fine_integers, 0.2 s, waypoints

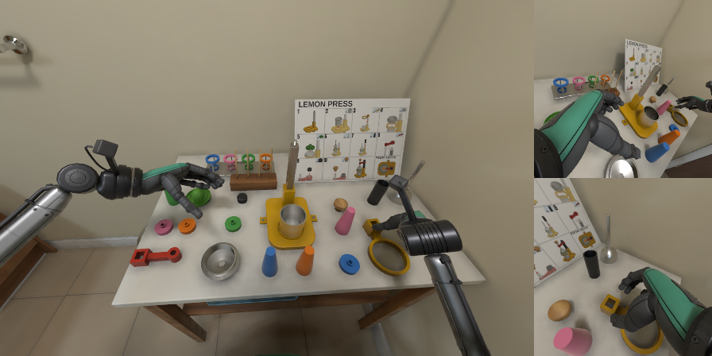R 424 -362 74, 48 13 -87, 22 -97 -2, 48, tips 15 15 125, 24 79 126, 6 79 125, -10 40 66, -21 39 59. L 458 100 188, -29 -77 -57, -94 34 2, 88, tips 16 5 125, 21 -97 126, 4 -98 126, -12 -99 122, -27 -97 106. Base. Camera 150 -7 523, 73 -7 -68, -8 -100 1
42377,-36190,7355,-29449,-3258,-7843,4834,1521,1527,12460,2356,7863,12574,629,7859,12537,-970,4033,6581,-2116,3884,5944,45774,10034,18781,12973,-18418,6639,8759,1552,496,12467,2103,-9738,12555,410,-9788,12572,-1237,-9853,12157,-2717,-9662,10626,0,0,0

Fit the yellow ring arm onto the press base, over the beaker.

42756,-36162,7642,-28466,-5660,-7871,4843,1528,1536,12462,2352,7869,12571,625,7896,12531,-971,4026,6518,-2062,3893,5876,45792,10025,18771,12975,-18415,6636,8769,1557,486,12470,2107,-9742,12553,413,-9803,12572,-1235,-9868,12156,-2742,-9832,10599,-1,5,1
